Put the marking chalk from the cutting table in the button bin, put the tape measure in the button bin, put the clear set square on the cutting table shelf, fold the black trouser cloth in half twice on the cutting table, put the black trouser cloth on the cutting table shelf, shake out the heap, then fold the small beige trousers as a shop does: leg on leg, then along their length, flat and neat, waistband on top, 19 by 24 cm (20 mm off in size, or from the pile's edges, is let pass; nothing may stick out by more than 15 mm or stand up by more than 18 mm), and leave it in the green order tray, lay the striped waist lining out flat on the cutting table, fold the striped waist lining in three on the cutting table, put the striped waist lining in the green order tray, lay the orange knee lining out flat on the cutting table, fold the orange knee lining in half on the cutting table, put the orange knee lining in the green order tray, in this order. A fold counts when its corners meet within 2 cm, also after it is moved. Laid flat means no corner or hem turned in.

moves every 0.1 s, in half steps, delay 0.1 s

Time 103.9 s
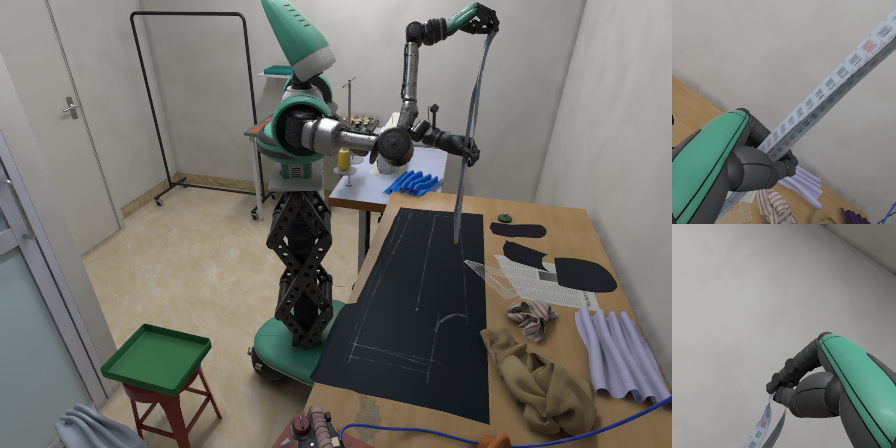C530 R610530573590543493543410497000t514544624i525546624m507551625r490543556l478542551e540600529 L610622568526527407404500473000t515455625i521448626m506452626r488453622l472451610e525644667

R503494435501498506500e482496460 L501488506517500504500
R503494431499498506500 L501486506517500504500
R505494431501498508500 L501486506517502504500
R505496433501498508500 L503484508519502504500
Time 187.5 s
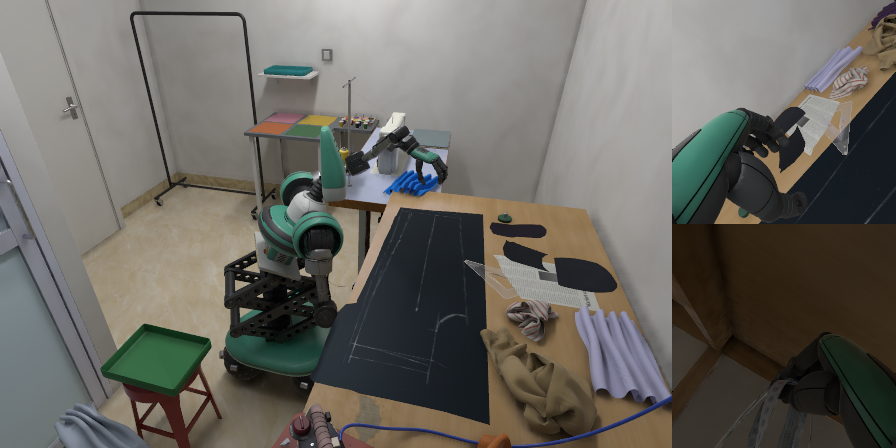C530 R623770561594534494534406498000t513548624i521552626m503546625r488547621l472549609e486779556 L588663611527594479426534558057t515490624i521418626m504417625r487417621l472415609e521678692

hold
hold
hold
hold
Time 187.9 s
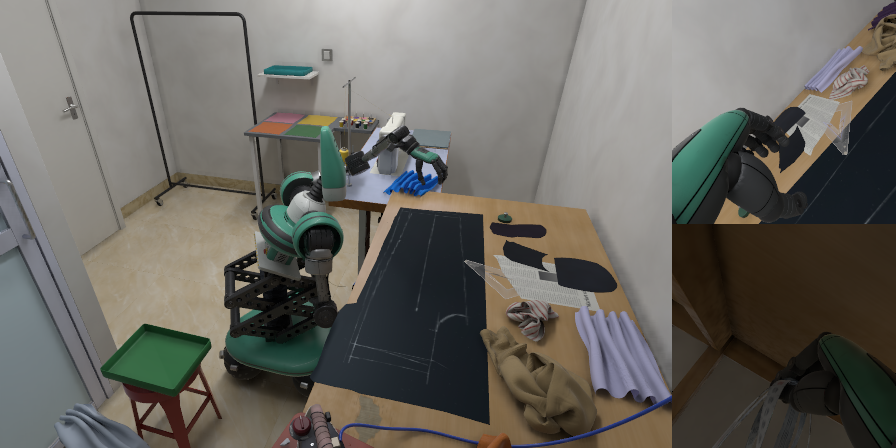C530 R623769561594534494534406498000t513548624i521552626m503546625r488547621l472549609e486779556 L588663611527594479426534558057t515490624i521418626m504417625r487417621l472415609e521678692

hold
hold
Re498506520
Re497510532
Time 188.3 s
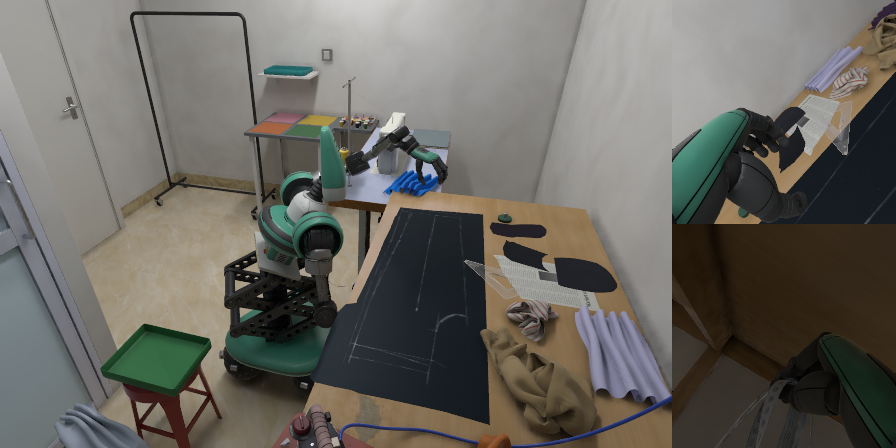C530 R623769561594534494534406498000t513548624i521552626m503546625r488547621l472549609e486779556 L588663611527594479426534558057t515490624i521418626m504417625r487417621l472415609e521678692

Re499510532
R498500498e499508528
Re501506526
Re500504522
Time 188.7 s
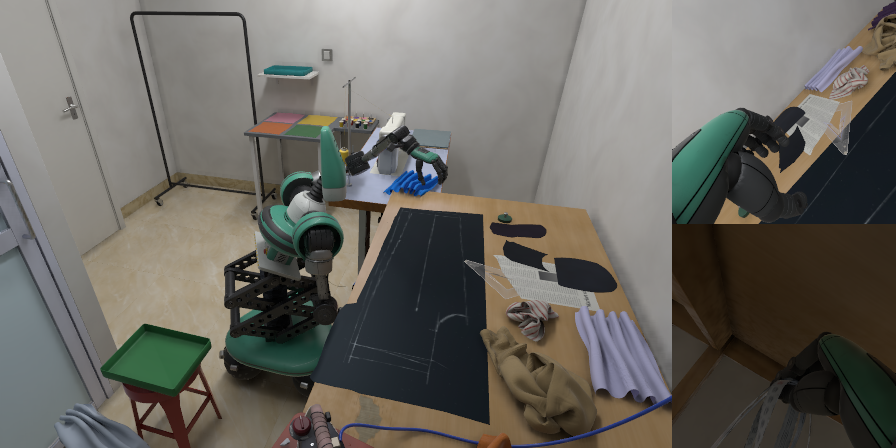C530 R623770561594534494534406498000t513548624i521552626m503546625r488547621l472549609e485781562 L588663611527594479426534558057t515490624i521418626m504417625r487417621l472415609e521678692

Re502504520
Re502504520
R500500500e502502520
R500500500e502502518
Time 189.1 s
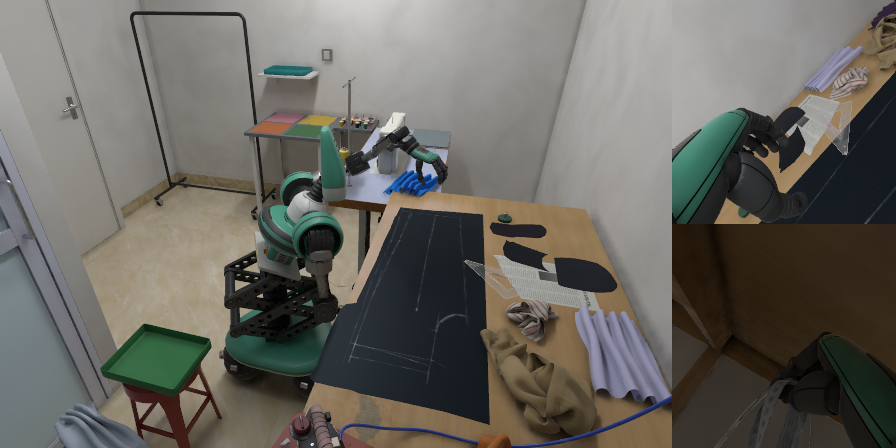C530 R623770561594534494534406498000t513548624i521552626m503546625r488547621l472549609e486782566 L588663611527594479426534558057t515490624i521418626m504417625r487417621l472415609e521678692

R500506500500500504500e501502510
R500512500501500508500e498502500
R500518500499500512500e497500494
R500526502500500516500
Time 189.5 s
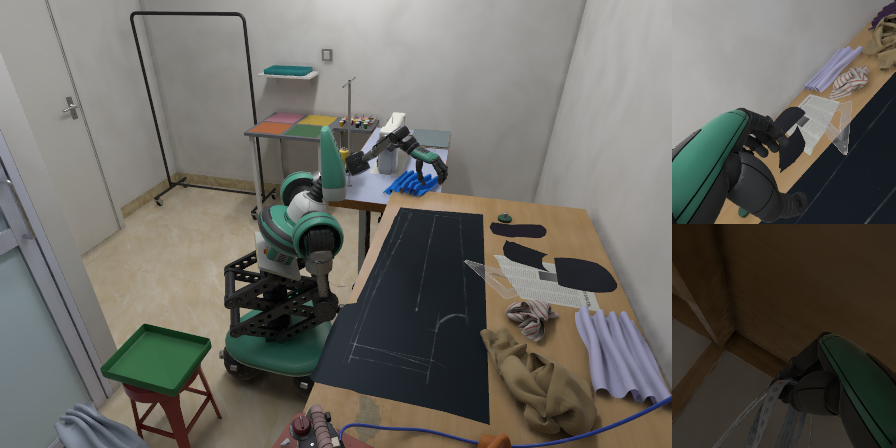C530 R623772560593537494537407497000t513548624i521552626m503546625r488547621l472549609e486782569 L588663611527594479426534558057t515490624i521418626m504417625r487417621l472415609e521678692

R500530502502500520500
R500530500502500520500
R502530500500500520500
R502530500500500518500
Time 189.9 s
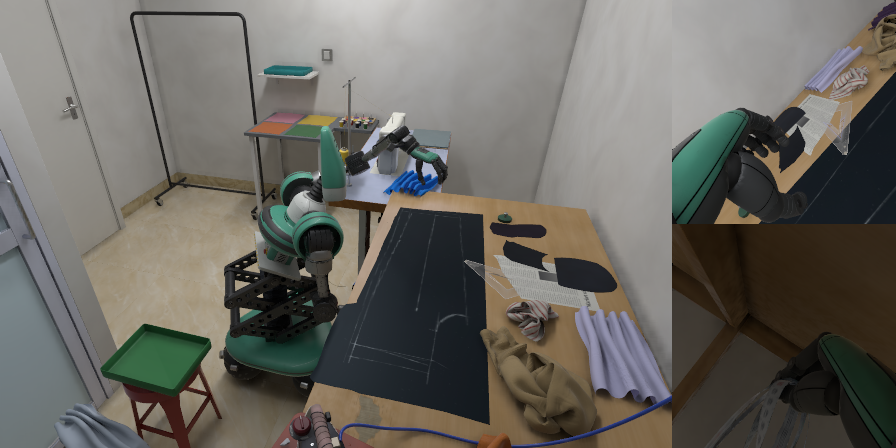C530 R623778561587550494550413496000t513548624i521552626m503546625r488547621l472549609e485782567 L588663611527594479426534558057t515490624i521418626m504417625r487417621l472415609e521678692

R502530500502500518500
R500530500502500520500
R500528500500498520500e503494476
R500528500500498518500e505494473
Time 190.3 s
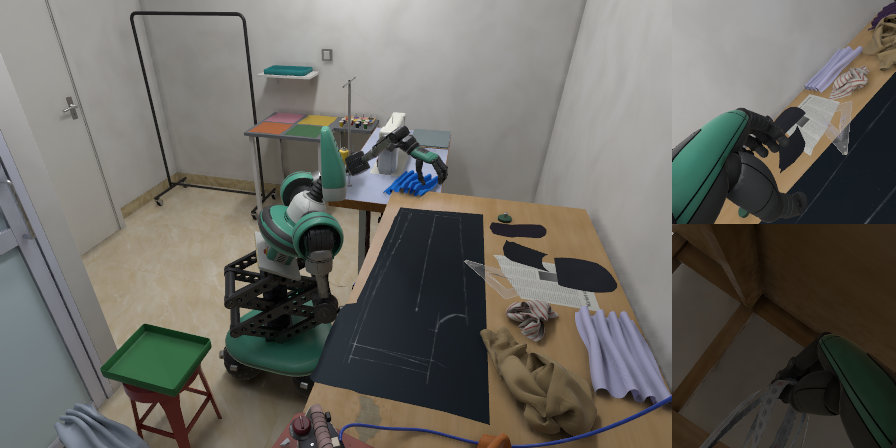C530 R623786561579562495562421496000t513548624i521552626m503546625r488547621l472549609e486782565 L588663611527594479426534558057t515490624i521418626m504417625r487417621l472415609e521678692

R500530500502500518500e506494481
R500532502502500518500e508496485
R500530502500500518500e510494485
R500530500500500520500e510494485
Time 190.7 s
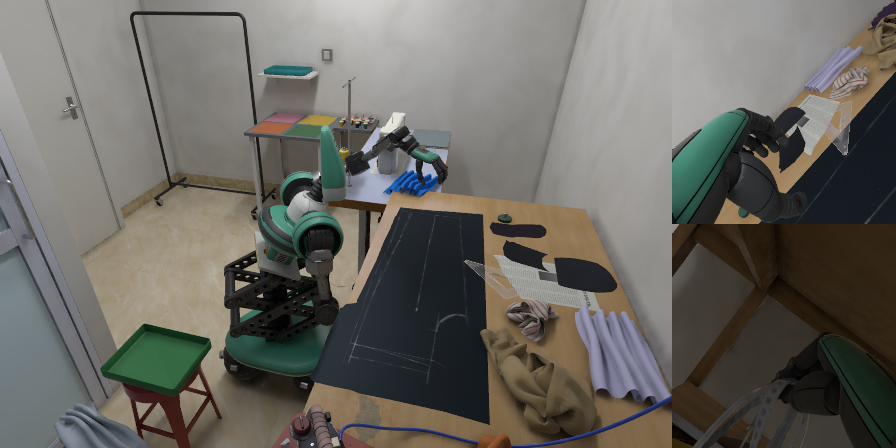C530 R622793561570572496571430496000t513548624i521552626m503546625r488547621l472549609e487780561 L588663611527594479426534558057t515490624i521418626m504417625r487417621l472415609e521678692

R500528500502500520500
R500530500502500520500
R502530500502500518500
R502530500500500518500
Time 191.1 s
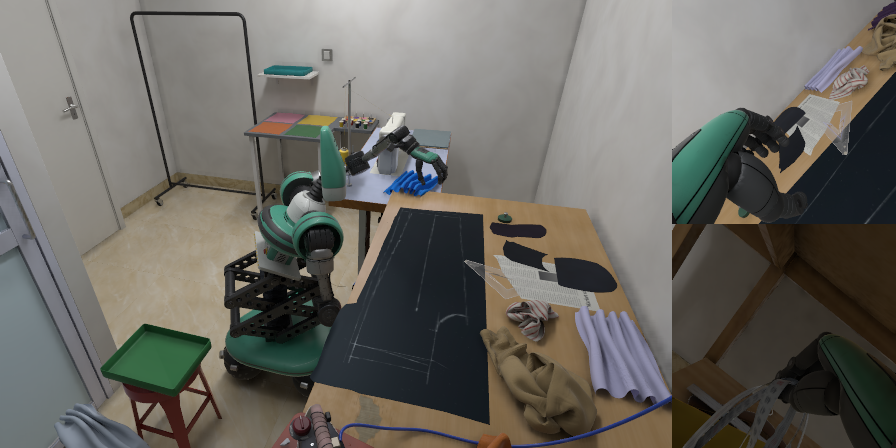C530 R622800561559581497581441495000t513548624i521552626m503546625r488547621l472549609e489779558 L588663611527594479426534558057t515490624i521418626m504417625r487417621l472415609e521678692

R500526502500500516500
R500518502501500512500
R500508500
hold
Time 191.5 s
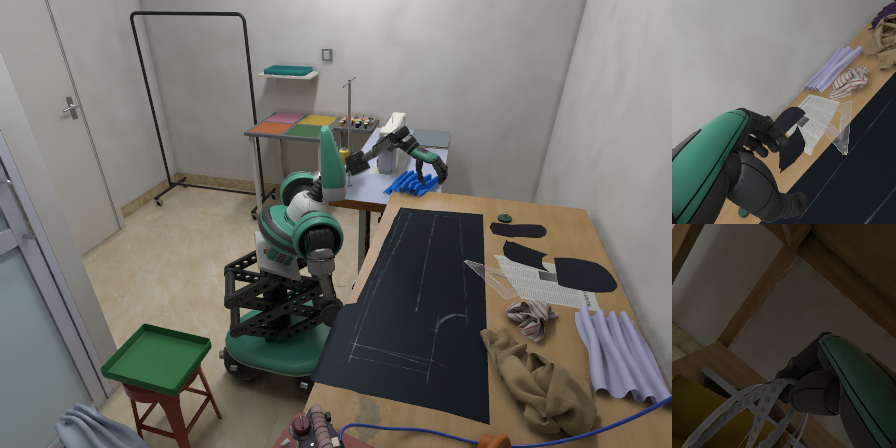C530 R622805561550587497586450494000t513548624i521552626m503546625r488547621l472549609e492778556 L588663611527594479426534558057t515490624i521418626m504417625r487417621l472415609e521678692

hold
hold
hold
hold
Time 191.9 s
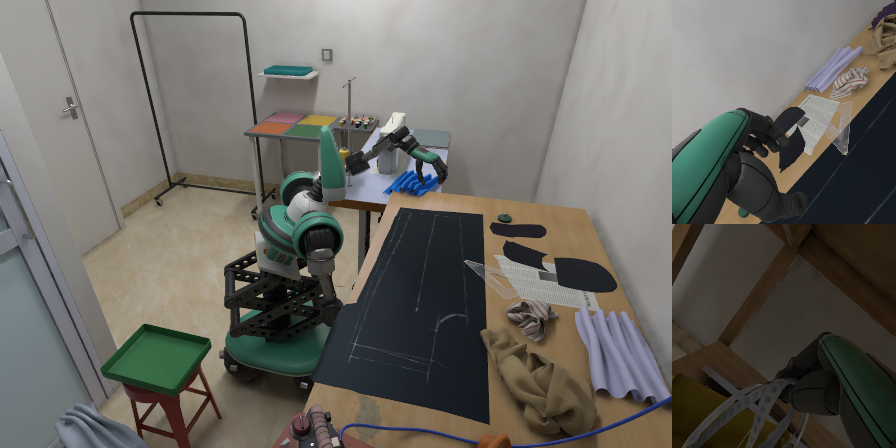C530 R622805561550587497586450494000t513548624i521552626m503546625r488547621l472549609e492778556 L588663611527594479426534558057t515490624i521418626m504417625r487417621l472415609e521678692

hold
hold
hold
hold
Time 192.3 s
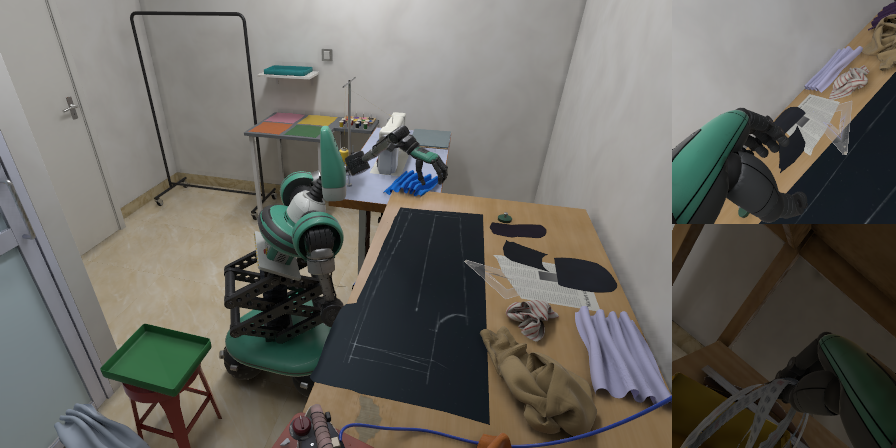C530 R622805561550587497586450494000t513548624i521552626m503546625r488547621l472549609e492778556 L588663611527594479426534558057t515490624i521418626m504417625r487417621l472415609e521678692

hold
hold
hold
hold
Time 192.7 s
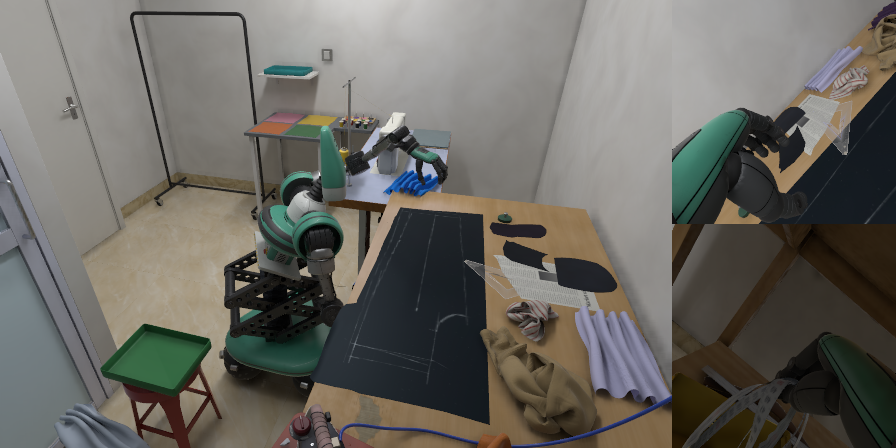C530 R622805561550587497586450494000t513548624i521552626m503546625r488547621l472549609e492778556 L588663611527594479426534558057t515490624i521418626m504417625r487417621l472415609e521678692

hold
hold
hold
hold
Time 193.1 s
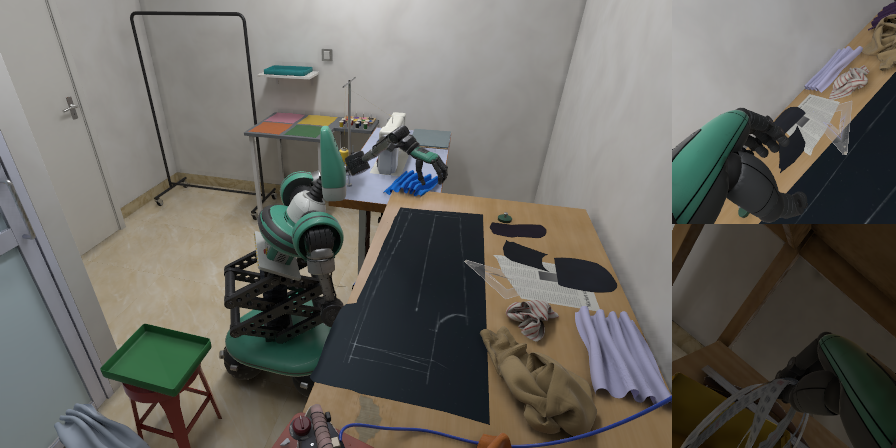C530 R622805561550587497586450494000t513548624i521552626m503546625r488547621l472549609e492778556 L588663611527594479426534558057t515490624i521418626m504417625r487417621l472415609e521678692

hold
hold
hold
hold
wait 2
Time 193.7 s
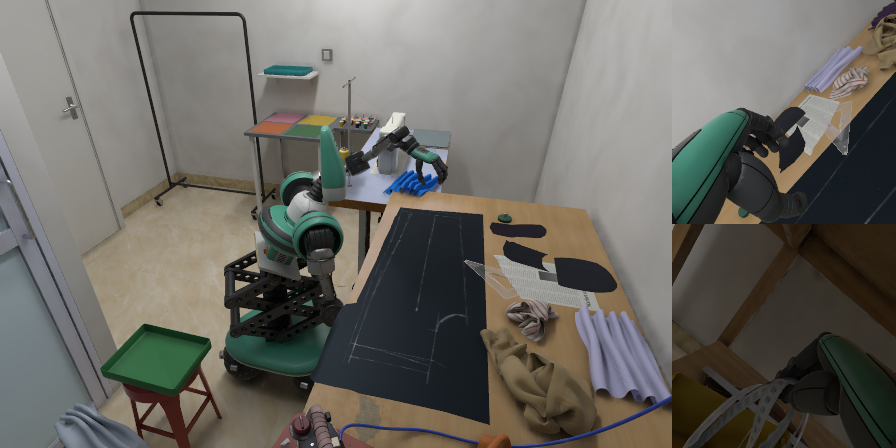C530 R622805561550587497586450494000t513548624i521552626m503546625r488547621l472549609e492778556 L588663611527594479426534558057t515490624i521418626m504417625r487417621l472415609e521678692

hold
hold
hold
hold
R500506500500500502500
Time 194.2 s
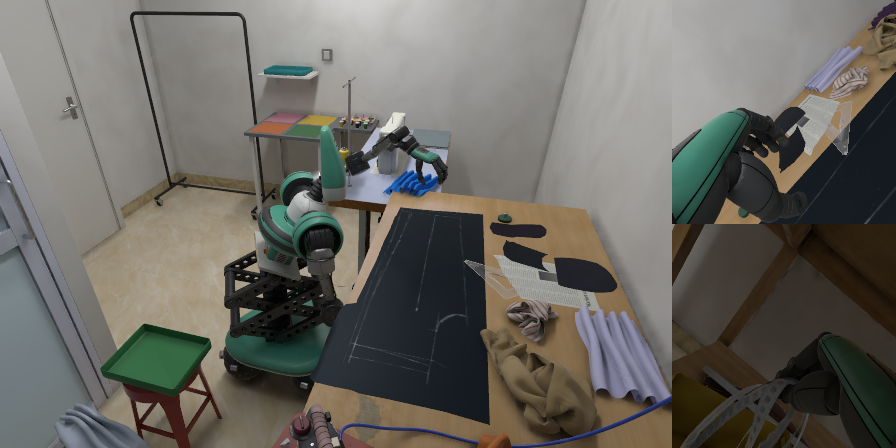C530 R622805561550587497586450494000t513548624i521552626m503546625r488547621l472549609e492778556 L588663611527594479426534558057t515490624i521418626m504417625r487417621l472415609e521678692

R500514502501500506500
R498522502499500508500
R498528502499500510500
R498532502501500510500
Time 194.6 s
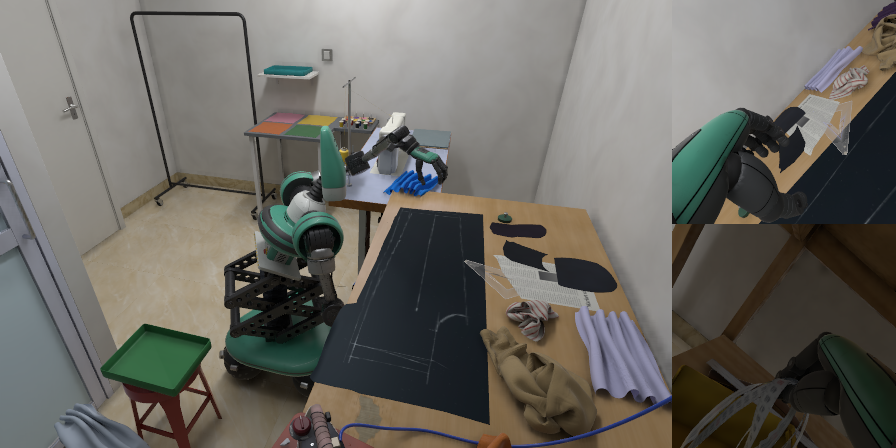C530 R622809561546589497589454495000t513548624i521552626m503546625r488547621l472549609e493778556 L588663611527594479426534558057t515490624i521418626m504417625r487417621l472415609e521678692

R500532502501500512500
R498532504501500512500
R498532504501500512500
R498532502501500512500
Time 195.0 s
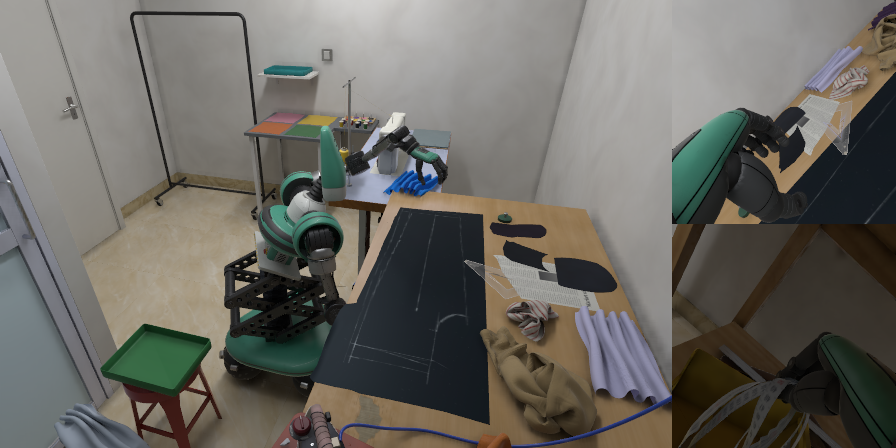C530 R621816562539592498592461494000t513548624i521552626m503546625r488547621l472549609e496778556 L588663611527594479426534558057t515490624i521418626m504417625r487417621l472415609e521678692

R500530502499500514500
R500530502500500516500
R500530504502500516500
R500530504502500518500
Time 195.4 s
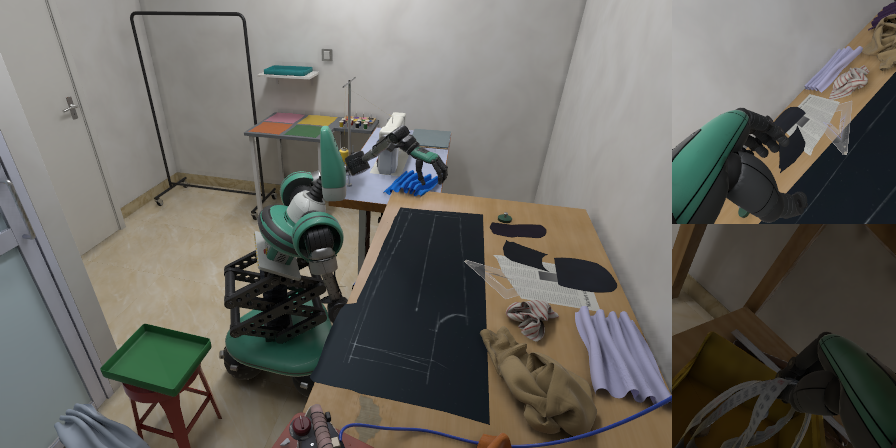C530 R621824562528596498596472494000t513548624i521552626m503546625r488547621l472549609e499777556 L588663611527594479426534558057t515490624i521418626m504417625r487417621l472415609e521678692

R502532504500500518500
R502532504500500518500
R500530502502500518500
R500524502501500514500
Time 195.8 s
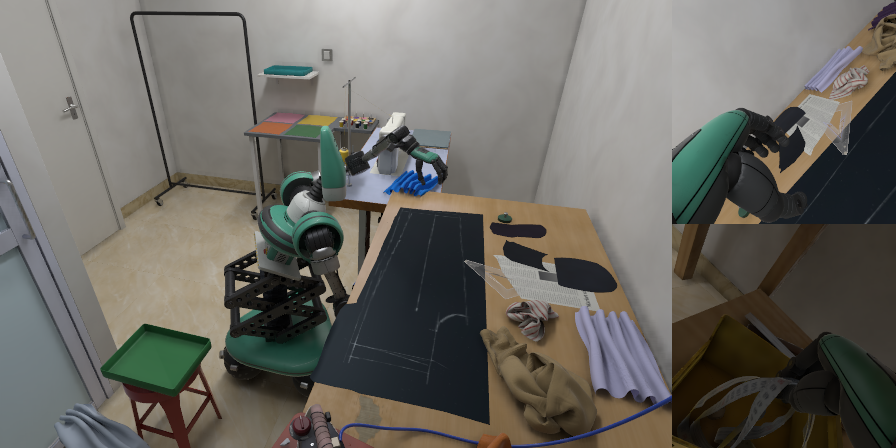C530 R621831563515599499599485494000t513548624i521552626m503546625r488547621l472549609e505775557 L588663611527594479426534558057t515490624i521418626m504417625r487417621l472415609e521678692

R500516502501500510500
R500508502
R500502500500500502500
hold
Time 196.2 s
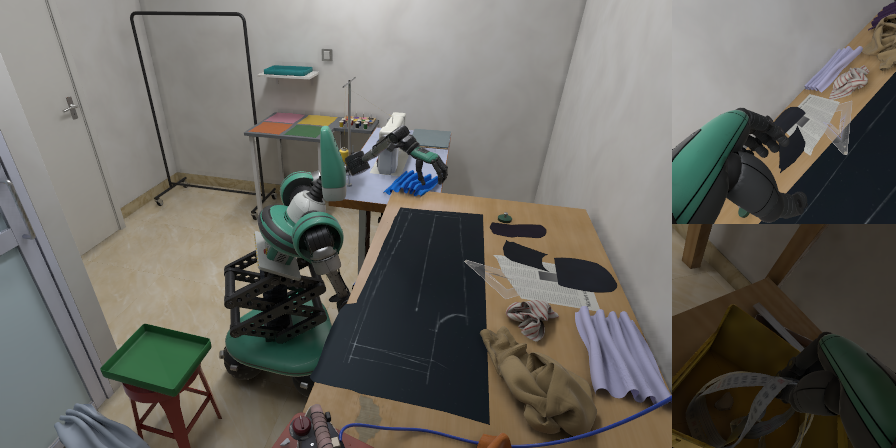C530 R621834563509600500599491494000t513548624i521552626m503546625r488547621l472549609e509774558 L588663611527594479426534558057t515490624i521418626m504417625r487417621l472415609e521678692

hold
R500498500
hold
hold
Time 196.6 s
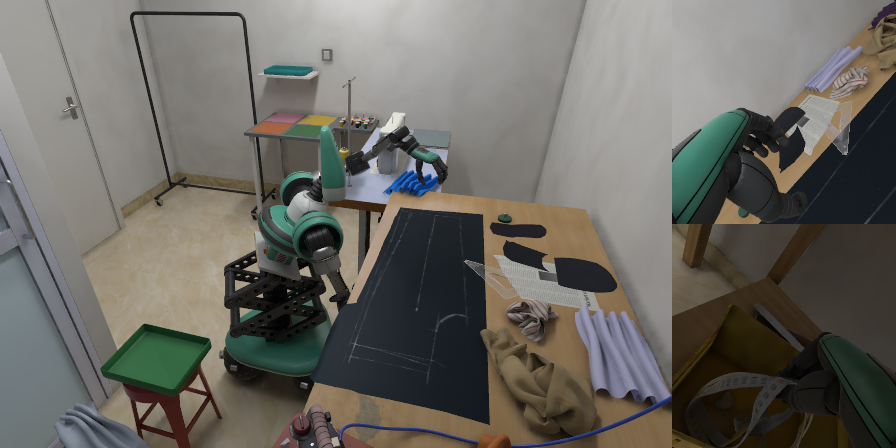C530 R621834563509600500599491494000t513548624i521552626m503546625r488547621l472549609e509774558 L588663611527594479426534558057t515490624i521418626m504417625r487417621l472415609e521678692

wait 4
R500504500
R500510500500500502500
R500516502500500504500
R502520502500500504500
R502522500500500504500
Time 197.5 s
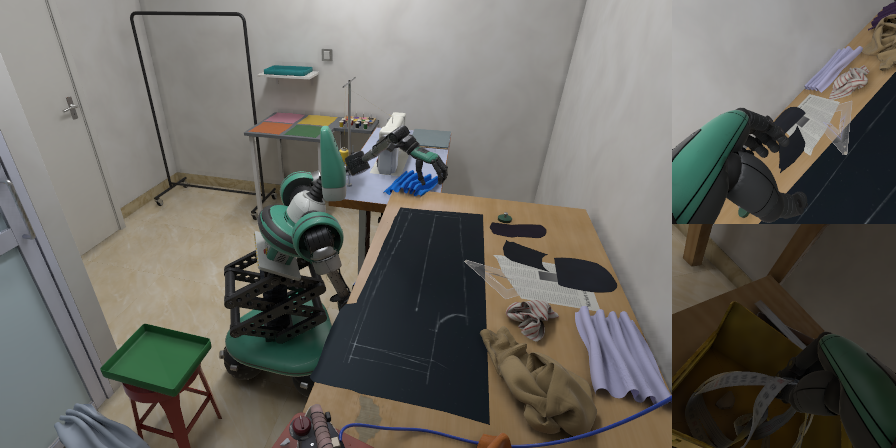C530 R621836563508600500599492494000t513548624i521552626m503546625r488547621l472549609e510774559 L588663611527594479426534558057t515490624i521418626m504417625r487417621l472415609e521678692

R502520500500500504500
R500522502500500504500
R502522502498500504500
R502522500499500506500
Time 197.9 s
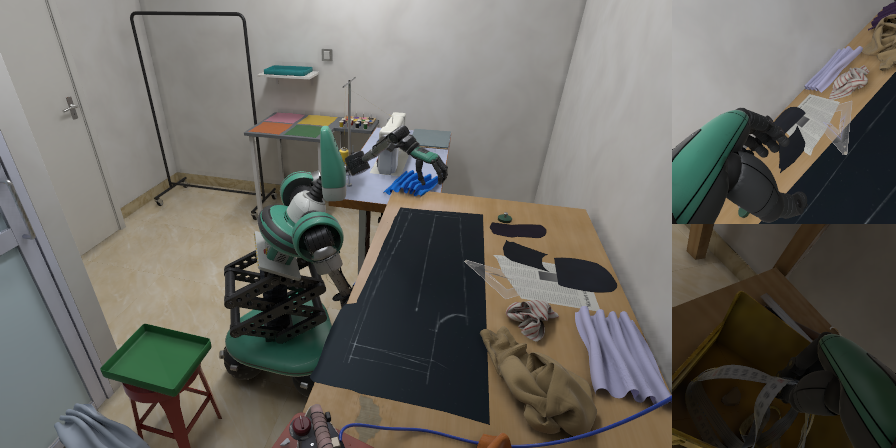C530 R621840563504600500600496494000t513548624i521552626m503546625r488547621l472549609e513773560 L588663611527594479426534558057t515490624i521418626m504417625r487417621l472415609e521678692

R502520500
R502516502500500504500
R500512502
R500506500
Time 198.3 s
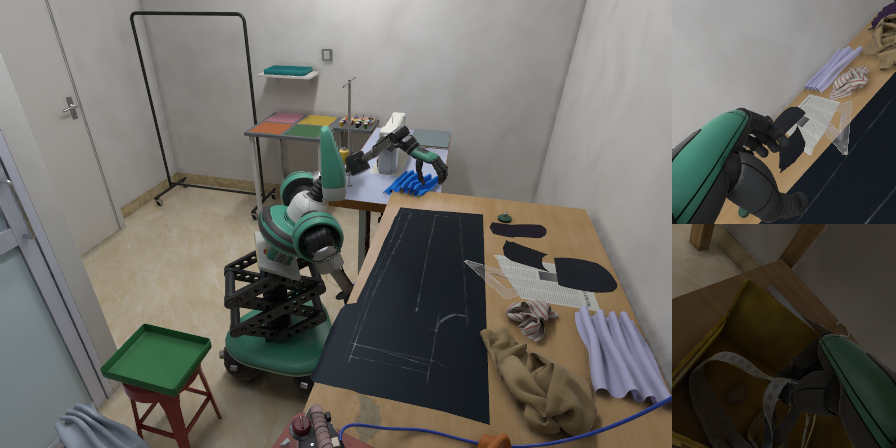C530 R621845564501600500600499494000t513548624i521552626m503546625r488547621l472549609e516771562 L588663611527594479426534558057t515490624i521418626m504417625r487417621l472415609e521678692

hold
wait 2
Rt505525488i498481492r500501500l500501500
Rt503510495i499494497m501504499r500505501l498509502
Rt502484501i501516501m501522501r498520502l497523502
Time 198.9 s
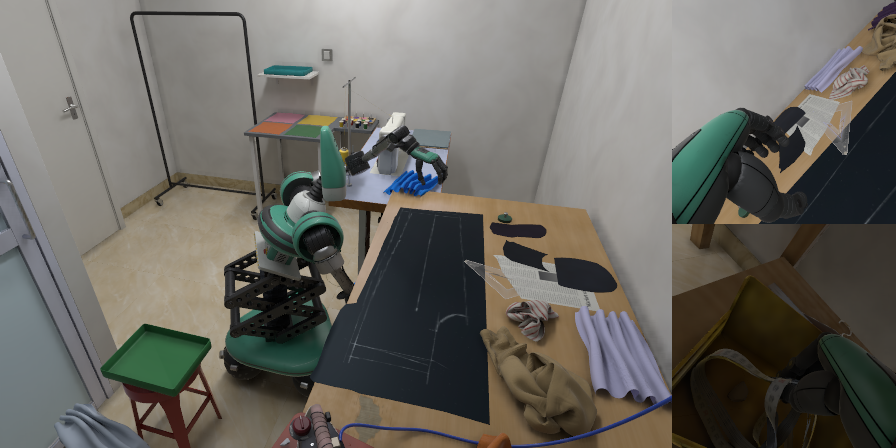C530 R621847564500600500600500494000t513548624i521552626m503546625r488547621l472549609e517771562 L588663611527594479426534558057t515490624i521418626m504417625r487417621l472415609e521678692

Rt502468501i501528499m500531501r498535502l499530500
Rt501467501i501526499r500527500
Rt500476500i499517499m501514500r501515498
Ri499507499m501508499r501505498l502507499
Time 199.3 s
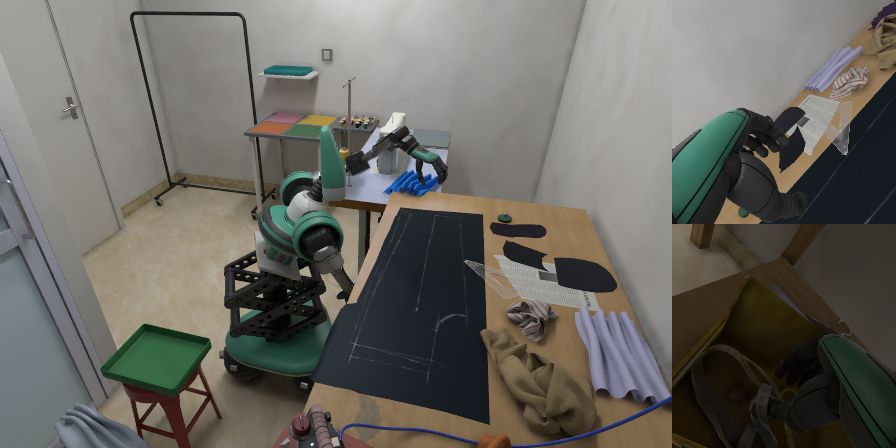C530 R621847564500600500600500494036t515523625i522575626m503574626r486577624l470577611e517771562 L588663611527594479426534558057t515490624i521418626m504417625r487417621l472415609e521678692

hold
hold
Rt500499500
hold
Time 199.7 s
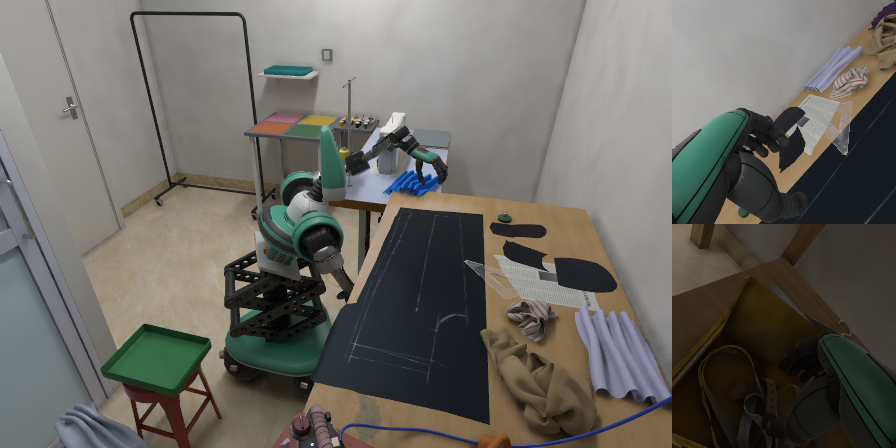C530 R621847564500600500600500494054t515513625i521581625m504581625r487582622l472584610e517771562 L588663611527594479426534558057t515490624i521418626m504417625r487417621l472415609e521678692

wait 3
R500492500
R500484500
R498474500500500498500
R498466500
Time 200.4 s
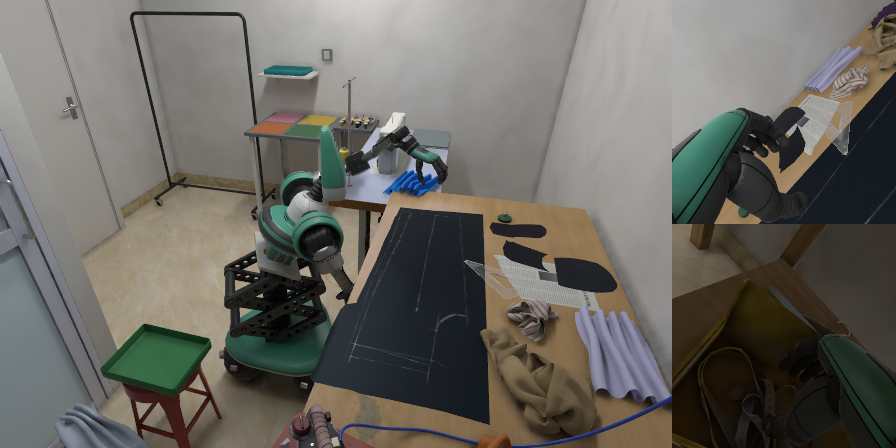C530 R621845564500600500600500494055t515512625i521582625m504581625r487582622l472584610e516771562 L588663611527594479426534558057t515490624i521418626m504417625r487417621l472415609e521678692

R498464500500500498500
R500466498500500498500
R500466498500500498500
R498464500500500498500
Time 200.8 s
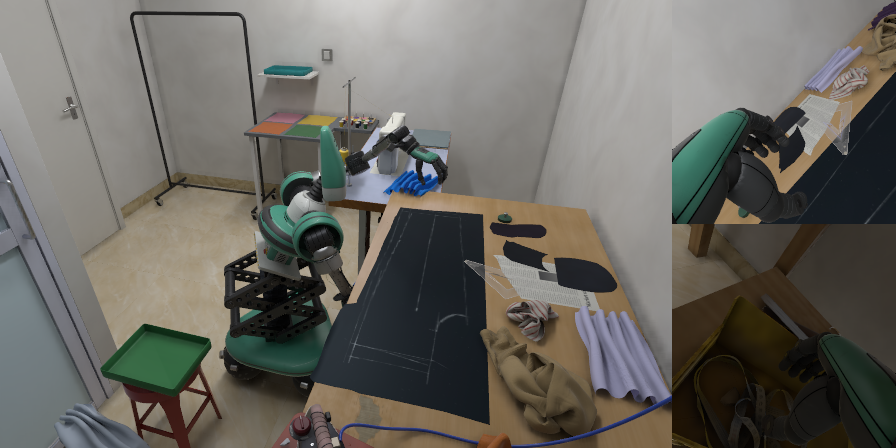C530 R621837564502600500600498494055t515512625i521582625m504581625r487582622l472584610e513772560 L588663611527594479426534558057t515490624i521418626m504417625r487417621l472415609e521678692

R498464500
R496464500500500496500
R492466499501500490500
R488468497500500484500
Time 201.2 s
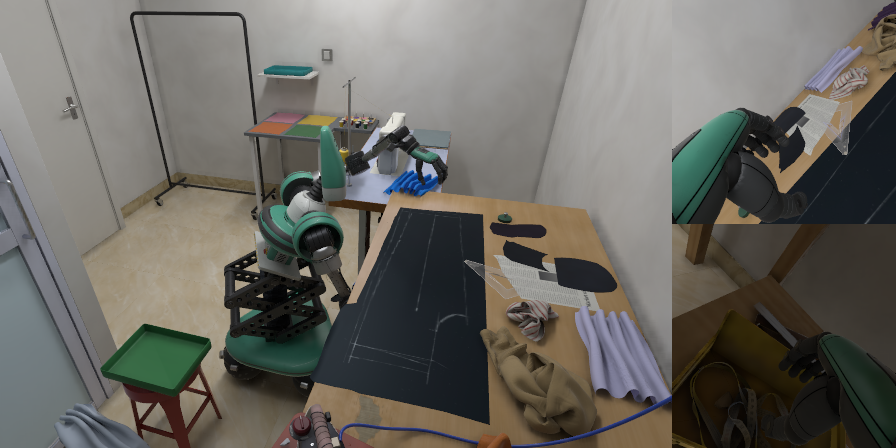C530 R620830564505600499600495494055t515512625i521582625m504581625r487582622l472584610e511773558 L588663611527594479426534558057t515490624i521418626m504417625r487417621l472415609e521678692

R485468496498500482500
R486468497498500484500
R488474499501500486500
R492482499501500490500
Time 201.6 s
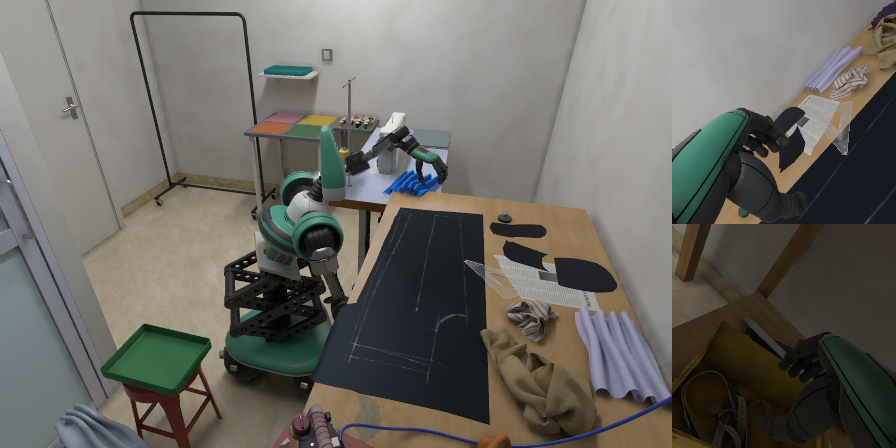C530 R618824563516599499599484494055t515512625i521582625m504581625r487582622l472584610e503775555 L588663611527594479426534558057t515490624i521418626m504417625r487417621l472415609e521678692

R494490499499500494500
hold
hold
hold
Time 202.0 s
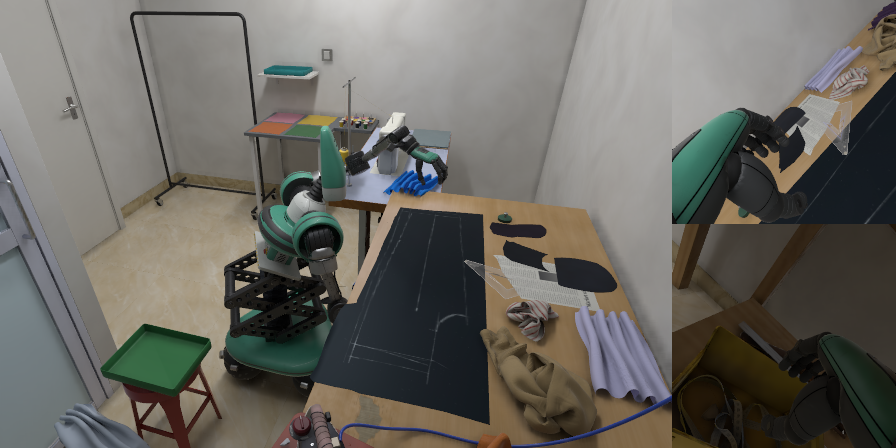C530 R617821563521598499598479494055t515512625i521582625m504581625r487582622l472584610e499776555 L588663611527594479426534558057t515490624i521418626m504417625r487417621l472415609e521678692

hold
R484500500500500498500
R466502500500500496500
R443502498499500494500
R429502497499500492500
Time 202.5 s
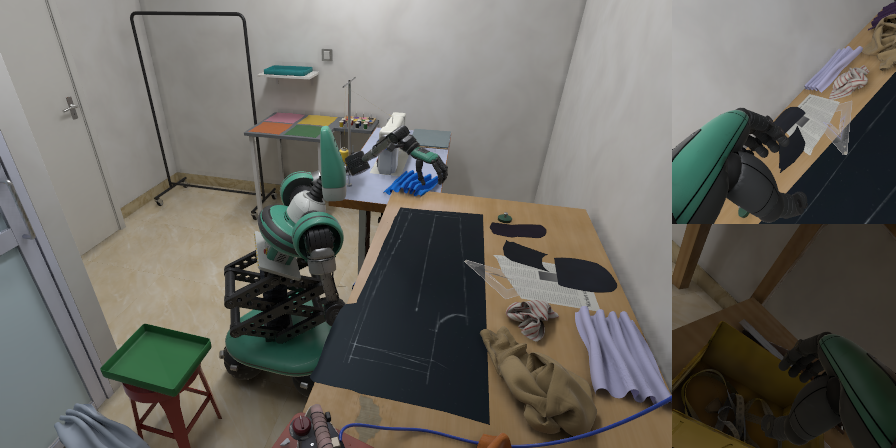C530 R614822563522598498597478494055t515512625i521582625m504582625r487582622l472584610e495777554 L588663611527594479426534558057t515490624i521418626m504417625r487417621l472415609e521678692

R421504496499500492500
R421504496499498492500
R423504496499496494500
R425504492500492496500
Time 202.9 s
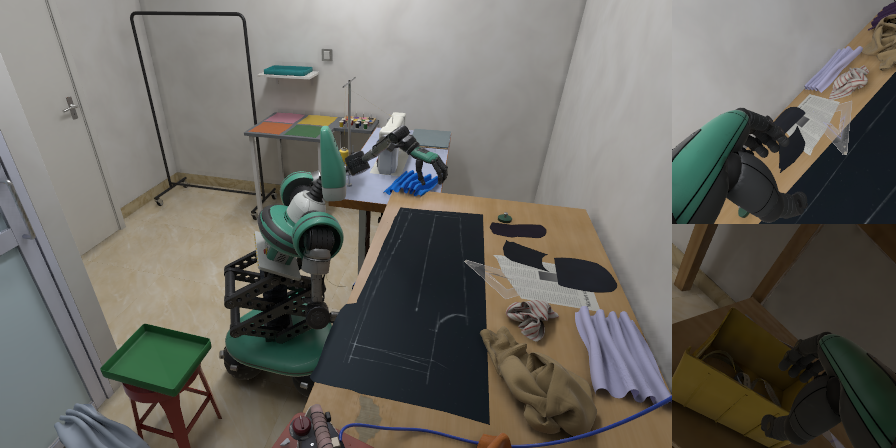C530 R596823562529596498596471495055t515512625i521582625m504582625r487582622l472584610e478778553 L588663611527594479426534558057t515490624i521418626m504417625r487417621l472415609e521678692

R424504488500486500500
R426504484500480504500
R426504484501476508500
R430502483501478508500
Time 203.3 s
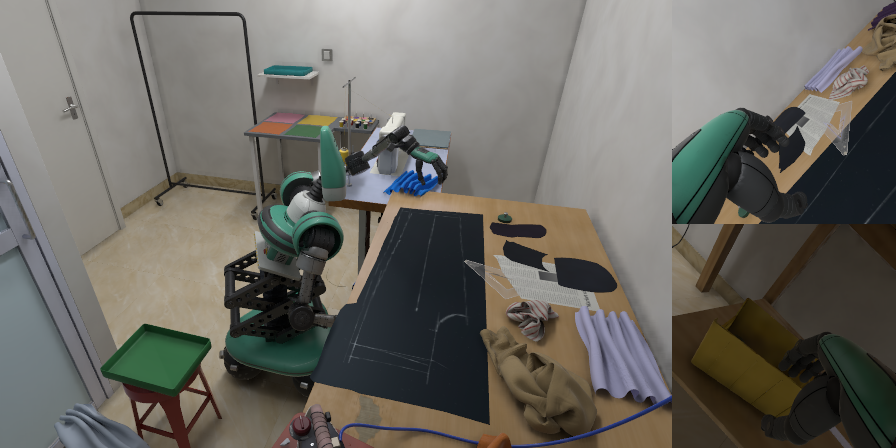C530 R582823560529596500596471503055t515512625i521582625m504582625r487582622l472584610e462772544 L588663611527594479426534558057t515490624i521418626m504417625r487417621l472415609e521678692

R442502486501482506500
R459502492500486504500
R477502494
R494500499500498502500
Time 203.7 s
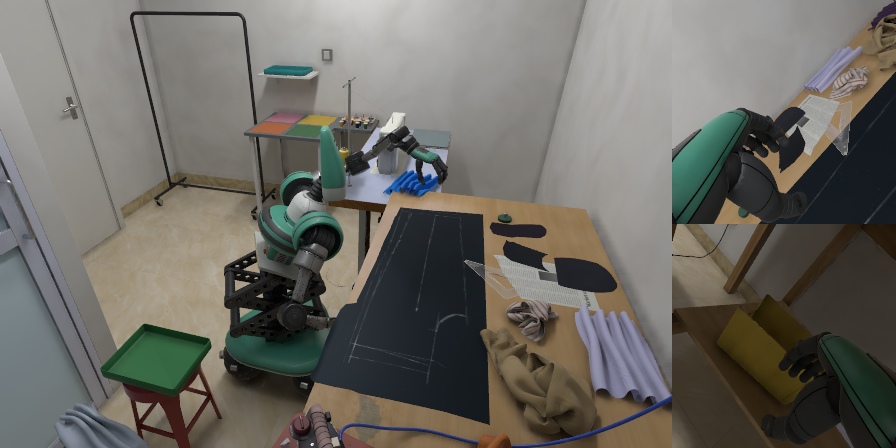C530 R569824558524597504595475516055t515512625i521582625m504582625r487582622l472584610e456760531 L588663611527594479426534558057t515490624i521418626m504417625r487417621l472415609e521678692

R500498500
hold
B500500499
B500500492
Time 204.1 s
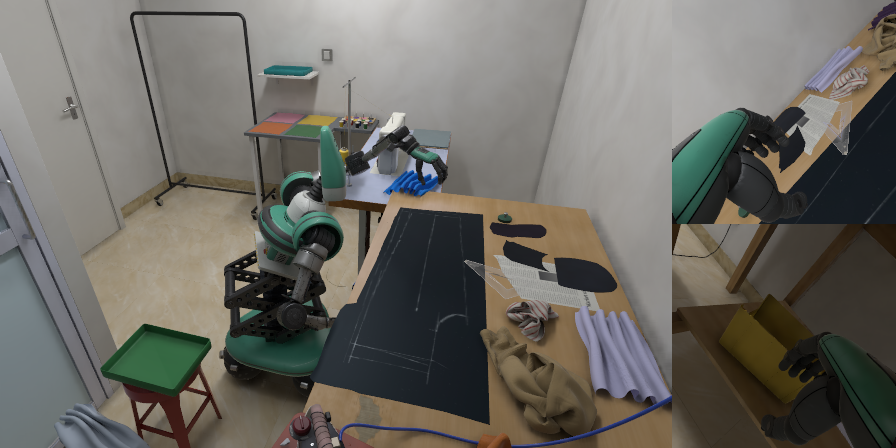C530 R568824558524597504596476517055t515512625i521582625m504582625r487582622l472584610e456758530 L588663611527594479426534558057t515490624i521418626m504417625r487417621l472415609e521678692

B499500480
B498501465
B497502452
B497502441
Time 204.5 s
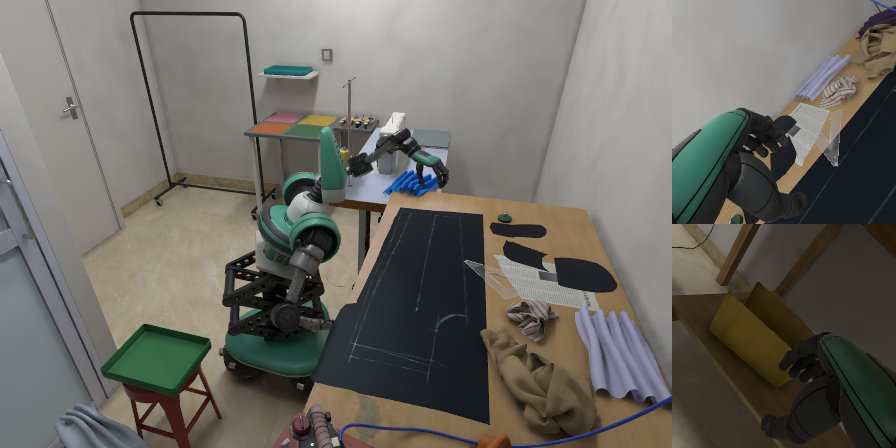C530 R563824548524597503597476510055t515512625i521582625m504582625r487582622l472584610e450759529 L586663599525594477431534564057t515490624i521418626m504417625r487417621l472415609e525678687

B497502432
B497502427
B497502425
B497501427
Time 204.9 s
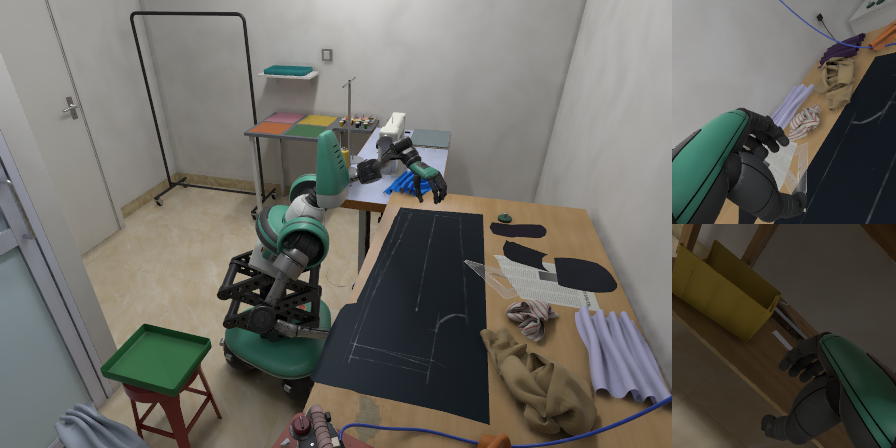C530 R543824523524597498597476490055t515512625i521582625m504582625r487582622l472584610e430758528 L576663569520594472445534576057t515490624i521418626m504417625r487417621l472415609e533678668

B497501432
B497502439
B498502449
B498501462
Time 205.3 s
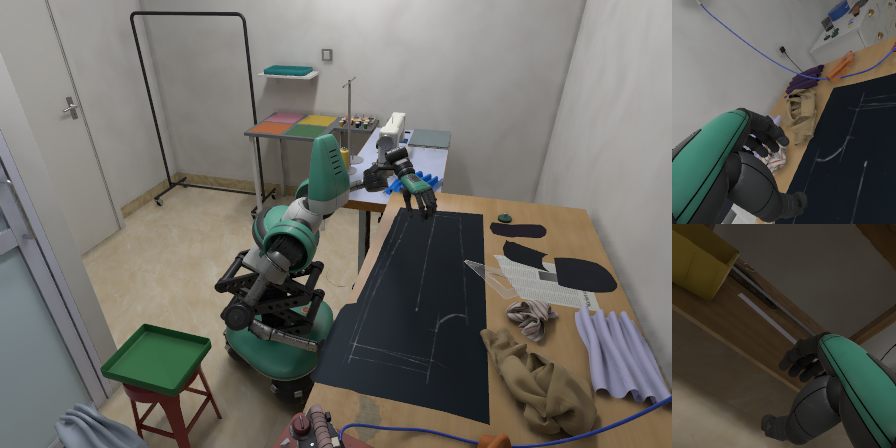C530 R520824504523597493593476472055t515512625i521582625m504582625r487582622l472584610e409758531 L561663542514594469461534586057t515490624i521418626m504417625r487417621l472415609e539678647

B499500477
B500500490
hold
hold
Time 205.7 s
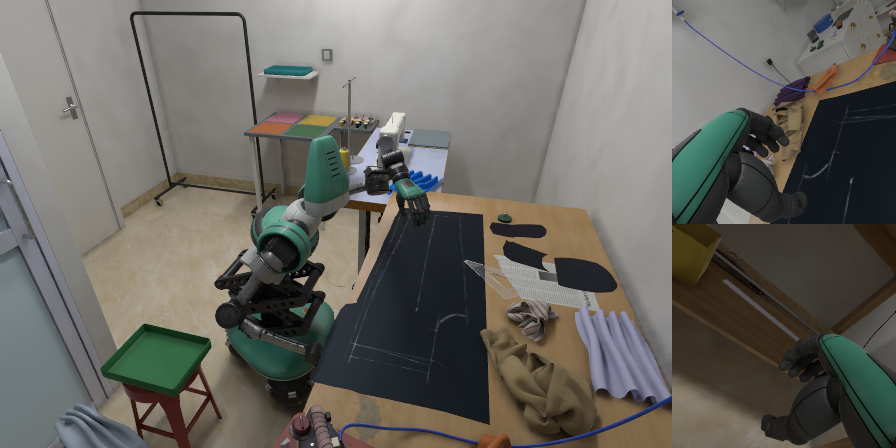C530 R512824499523597492591476466055t515512625i521582625m504582625r487582622l472584610e401758533 L556663535512594468466534588057t515490624i521418626m504417625r487417621l472415609e540678639

hold
hold
hold
Re503516524
